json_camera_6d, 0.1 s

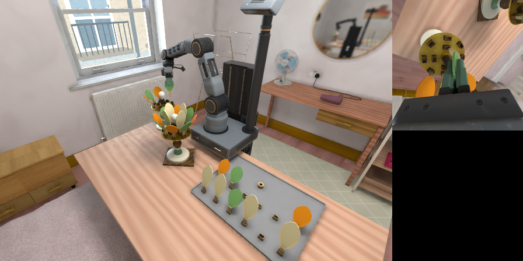R -183 -318 1312, 4 99 11, 6 11 -99, 2. Base. Camera 1573, -1 -84 -54
{"arm": {"position": [-0.183, -0.318, 1.312], "rotation": [0.997, -0.046, 0.056, 0.061, 0.111, -0.992], "gripper": 0.002}, "base": [0.000, 0.000, 0.000]}

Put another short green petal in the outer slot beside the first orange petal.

{"arm": {"position": [-0.192, -0.321, 1.339], "rotation": [0.998, 0.033, -0.059, -0.062, 0.074, -0.995], "gripper": 0.003}, "base": [0.000, 0.000, 0.000]}
